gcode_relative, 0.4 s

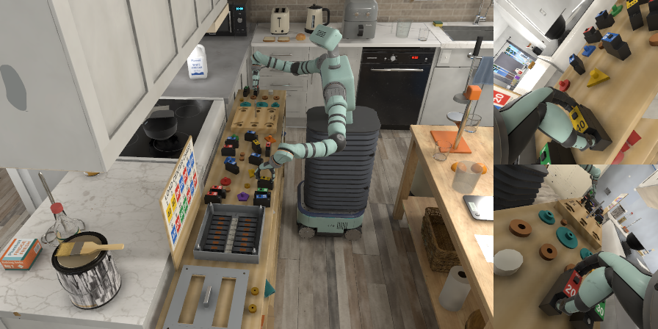R 534 -380 894, 0 0 -100, 15 99 0, 52, tips 13 7 105, 18 72 106, 4 70 105. L 406 652 895, 0 1 -100, -97 22 0, 52, tips 13 -6 105, 18 -72 106, 4 -70 105. Base. Camera 305 2078 2012, 11 -80 -58, -99 -10 -4

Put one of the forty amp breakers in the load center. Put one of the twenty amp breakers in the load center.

T1 G91 G1 X0.0 Y0.3 Z-3.1 A0.0 B0.0 C0.0 S43.5
T1 M100 (thumb) 0.2 3.6 0.0
T1 M100 (index) 0.0 -3.1 0.0
T1 M100 (middle) 0.0 0.0 0.1
T2 G91 G1 X0.5 Y0.0 Z-2.1 A0.0 B0.0 C0.0 S44.4
T2 M100 (thumb) 0.1 -2.3 0.0
T2 M100 (index) 0.0 3.1 0.0
T2 M100 (middle) 0.0 -2.1 0.1
